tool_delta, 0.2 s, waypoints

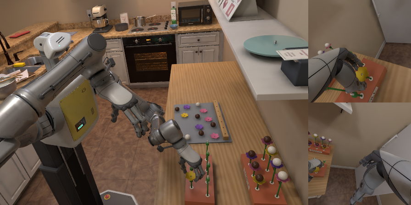R -124 429 576, 0 100 0, 81 0 -59, 104, tips 9 -10 133, 25 112 135, 7 113 135, -11 113 131. L 76 843 705, 0 100 0, -77 0 63, 46, tips 13 -19 134, 26 -82 135, 7 -80 135, -11 -45 64. Base. Camera 1776, -6 53 85, 99 11 0

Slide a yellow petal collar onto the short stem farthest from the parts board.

R500500500t500500500i500500500 L502496507500500500486t500495499i499503500m500502499r500501501 B500500500
